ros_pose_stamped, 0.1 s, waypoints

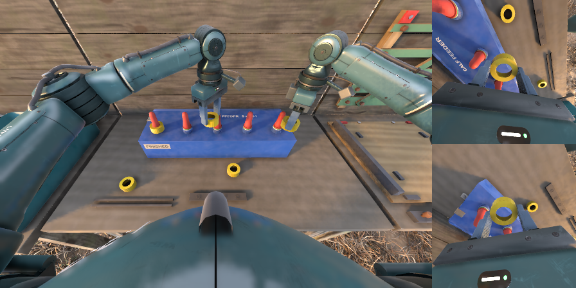R 490 -253 248, 0 1 -100, -86 51 0, 54. L 504 17 255, 0 1 -100, -79 61 0, 54. Base. Head 0 48. Camera 108 0 554, 67 0 -74, 0 -100 0
right_pose: {position: {x: 0.4896, y: -0.2528, z: 0.2483}, orientation: {x: -0.496, y: 0.869, z: 0.003, w: 0.004}}
right_gripper: {position: 0.0538}
left_pose: {position: {x: 0.5045, y: 0.0168, z: 0.2547}, orientation: {x: -0.440, y: 0.898, z: 0.004, w: 0.004}}
left_gripper: {position: 0.0540}
base: {forward: 0.0000, left: 0.0000, turn_left: 0.000}
head: {pan: -0.001, tilt: 0.835}

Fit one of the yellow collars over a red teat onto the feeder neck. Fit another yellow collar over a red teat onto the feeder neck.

right_pose: {position: {x: 0.5081, y: -0.2537, z: 0.2585}, orientation: {x: -0.538, y: 0.843, z: -0.001, w: 0.003}}
right_gripper: {position: 0.0498}
left_pose: {position: {x: 0.5219, y: 0.0130, z: 0.2648}, orientation: {x: -0.473, y: 0.881, z: 0.003, w: 0.008}}
left_gripper: {position: 0.0488}
base: {forward: -0.0007, left: 0.0001, turn_left: 0.000}
head: {pan: 0.000, tilt: 0.833}
